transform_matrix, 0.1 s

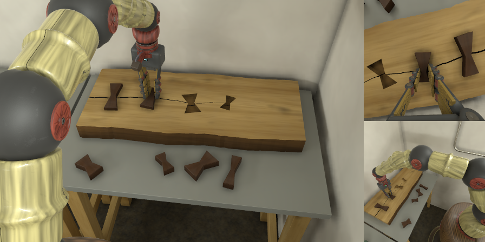R 739 -83 899, 0 0 -100, 27 96 0, 23. Base. Camera -141 -229 1692, 69 4 -73, 4 -100 -2
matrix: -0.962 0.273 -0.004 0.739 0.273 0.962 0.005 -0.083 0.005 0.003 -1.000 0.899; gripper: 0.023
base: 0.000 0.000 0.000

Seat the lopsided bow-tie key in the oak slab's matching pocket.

matrix: -0.962 0.273 -0.004 0.738 0.273 0.962 0.005 -0.083 0.006 0.004 -1.000 0.895; gripper: 0.000
